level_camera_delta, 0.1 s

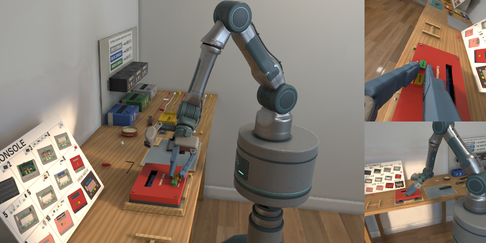R -6 594 1081, -18 64 -75, -98 -7 17, 14. Base. Camera 660, 1 35 94, 100 -4 0

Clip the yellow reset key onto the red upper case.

R500506498500500500490
